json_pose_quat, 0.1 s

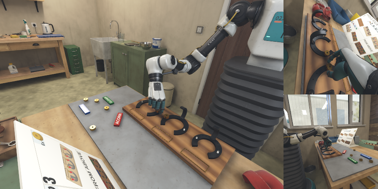R 453 -295 53, 0 0 -100, 63 77 0, 14, tips 8 26 124, 24 65 126, 7 45 70, -10 41 61, -22 41 56. Base. Camera 910 16 447, -64 -59 -50, -70 71 5
{"arm": {"position": [0.453, -0.295, 0.053], "rotation": [0.001, 0.336, 0.942, -0.001], "gripper": 0.014, "thumb": [0.008, 0.026, 0.124], "index": [0.024, 0.065, 0.126], "middle": [0.007, 0.045, 0.070], "ring": [-0.010, 0.041, 0.061], "little": [-0.022, 0.041, 0.056]}, "base": [0.000, 0.000, 0.000]}

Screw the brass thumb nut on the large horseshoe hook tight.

{"arm": {"position": [0.452, -0.294, 0.053], "gripper": 0.004, "thumb": [0.001, 0.034, 0.124], "index": [0.031, 0.058, 0.126], "middle": [0.007, 0.045, 0.069], "little": [-0.021, 0.041, 0.055]}}
